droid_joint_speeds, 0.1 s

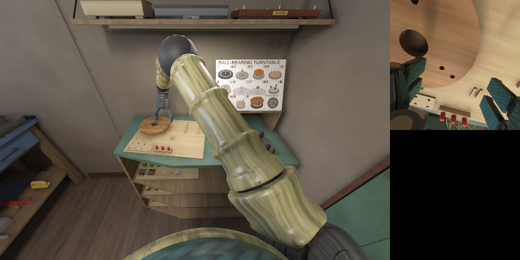R joints 120 -3 -9 63 20 -76 23, 895 -199 86, -29 20 -94, -56 -83 -1, 93. Torso joints 634. Camera 127 -40 614, 69 -36 -63, -46 -89 0

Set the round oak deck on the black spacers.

[-0.16, -0.02, 0.00, -0.22, 0.00, -0.10, 0.08, 0.17, 0.001]
